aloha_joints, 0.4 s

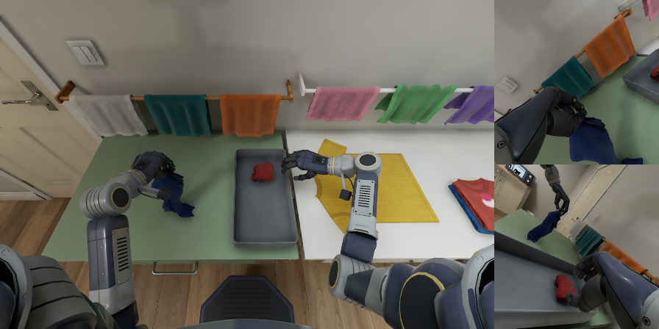R joints 22 18 -2 77 66 -91 -85, 486 -154 953, 17 44 -88, 33 82 47, 37, tips 15 21 124, 21 73 125, 4 73 125, -13 73 122, -28 76 109. L joints -37 -10 53 120 26 -59 -19, 456 255 1017, 33 -4 -94, -94 9 -34, 0, tips 18 -47 121, 30 -54 125, 4 -54 125, -12 -49 122, -28 -51 109. Torso joints 709. Base. Head 0 55. Camera 105 0 1559, 57 0 -82, 0 -100 0
[-0.644, -0.179, 0.923, 2.098, 0.459, -1.038, -0.324, 0.00, 0.018, -0.047, 0.121, 0.030, -0.054, 0.125, 0.004, -0.054, 0.125, -0.012, -0.049, 0.122, -0.028, -0.051, 0.109, 0.391, 0.313, -0.032, 1.344, 1.144, -1.592, -1.486, 0.38, 0.015, 0.021, 0.124, 0.021, 0.073, 0.125, 0.004, 0.073, 0.125, -0.013, 0.073, 0.122, -0.028, 0.076, 0.109, 0.709, 0.000, 0.000, 0.000, 0.000, 0.961]

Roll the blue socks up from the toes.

[-0.621, 0.086, 0.999, 2.104, 0.399, -1.238, -0.471, 0.00, 0.020, -0.073, 0.106, 0.019, -0.036, 0.117, 0.005, -0.044, 0.120, -0.012, -0.049, 0.122, -0.028, -0.051, 0.109, 0.391, 0.313, -0.032, 1.344, 1.144, -1.593, -1.486, 0.39, 0.015, 0.021, 0.124, 0.021, 0.072, 0.125, 0.004, 0.073, 0.125, -0.013, 0.073, 0.122, -0.028, 0.075, 0.109, 0.709, 0.000, 0.000, 0.000, 0.000, 0.961]
